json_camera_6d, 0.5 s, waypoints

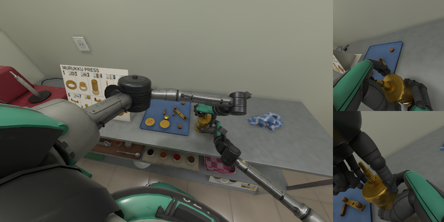R 201 71 616, -58 -16 80, 74 -52 43, 49, tips 15 13 124, 24 76 125, 6 78 125, -10 43 56, -22 42 51. L 193 33 573, 3 66 75, 54 63 -56, 76, tips 15 -1 124, 24 -93 125, 7 -93 125, -10 -40 66, -22 -39 60. Base. Head 23 46. Camera 560, -2 -65 -76
{"right": {"position": [0.201, 0.071, 0.616], "rotation": [-0.351, -0.837, -0.419, 0.738, -0.523, 0.427], "gripper": 0.049, "thumb": [0.015, 0.013, 0.124], "index": [0.024, 0.076, 0.125], "middle": [0.006, 0.078, 0.125], "ring": [-0.010, 0.043, 0.056], "little": [-0.022, 0.042, 0.051]}, "left": {"position": [0.193, 0.033, 0.573], "rotation": [0.843, -0.421, 0.336, 0.538, 0.626, -0.565], "gripper": 0.076, "thumb": [0.015, -0.001, 0.124], "index": [0.024, -0.093, 0.125], "middle": [0.007, -0.093, 0.125], "ring": [-0.010, -0.040, 0.066], "little": [-0.022, -0.039, 0.060]}, "base": [0.000, 0.000, 0.000], "head": [0.401, 0.800]}

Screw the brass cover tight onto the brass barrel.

{"right": {"position": [0.201, 0.071, 0.615], "rotation": [-0.350, -0.837, -0.420, 0.738, -0.523, 0.427], "gripper": 0.035, "thumb": [0.019, 0.051, 0.114], "index": [0.022, 0.056, 0.120], "middle": [0.005, 0.060, 0.120], "ring": [-0.011, 0.043, 0.056], "little": [-0.021, 0.041, 0.052]}, "left": {"position": [0.193, 0.034, 0.573], "rotation": [0.843, -0.419, 0.336, 0.537, 0.627, -0.565], "gripper": 0.047, "thumb": [0.015, -0.008, 0.124], "index": [0.024, -0.079, 0.125], "middle": [0.007, -0.080, 0.125], "ring": [-0.010, -0.041, 0.065], "little": [-0.021, -0.039, 0.060]}, "base": [0.000, 0.000, 0.000], "head": [0.401, 0.800]}
